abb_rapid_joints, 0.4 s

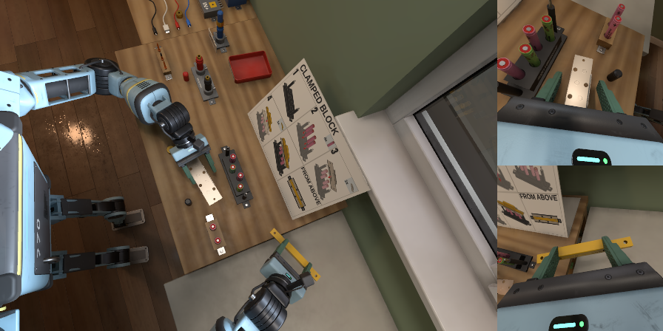R joints 98 41 -74 75 -101 45 -1, 722 -226 142, 63 41 -66, 54 -84 0, 79. L joints 63 37 -47 109 -110 63 -19, 507 74 56, 25 -68 -69, -93 -36 1, 66. Torso joints 445. Base. Camera 517 -154 919, 16 26 -95, 97 -21 11
T_ROB_R: MoveAbsJ [98.4,41.1,-74.3,75.2,-101.2,44.9,-0.6], vmax, fine, tool0;
T_ROB_R: g_MoveTo 78.8;
T_ROB_L: MoveAbsJ [62.7,36.6,-46.7,108.6,-109.8,63.4,-18.8], vmax, fine, tool0;
T_ROB_L: g_MoveTo 66.0;
Set_torso [445.2];
Set_base [0.0,0.0,0.0];

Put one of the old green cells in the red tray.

T_ROB_R: MoveAbsJ [98.4,41.2,-74.3,75.3,-101.2,44.9,-0.6], vmax, fine, tool0;
T_ROB_R: g_MoveTo 68.8;
T_ROB_L: MoveAbsJ [74.9,30.8,-46.3,94.2,-101.5,71.6,-27.4], vmax, fine, tool0;
T_ROB_L: g_MoveTo 41.2;
